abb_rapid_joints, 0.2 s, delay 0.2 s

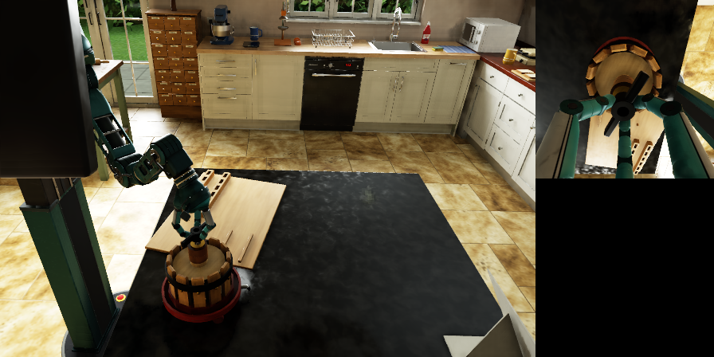R joints 40 46 87 8 -93 170, 514 -346 266, 0 0 -100, -89 45 0, 26, tips 0 -24 152, 17 10 152, -17 10 152. Torso joints 843. Base. Camera 754 -1160 952, -5 85 -53, 100 7 2
MoveAbsJ [40.2,45.9,86.8,8.4,-93.3,170.3], vmax, fine, tool0;
g_MoveTo 25.9;
Set_thumb [0.0,-24.3,151.6];
Set_index [17.1,9.9,151.6];
Set_middle [-17.1,9.9,152.0];
Set_torso [842.7];
Set_base [0.0,0.0,0.0];

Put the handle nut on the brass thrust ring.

MoveAbsJ [40.3,45.9,86.4,8.1,-93.0,170.5], vmax, fine, tool0;
g_MoveTo 13.7;
Set_thumb [0.0,-25.4,151.6];
Set_index [18.2,9.9,151.6];
Set_middle [-18.1,9.9,152.0];
Set_base [-0.2,0.0,0.0];
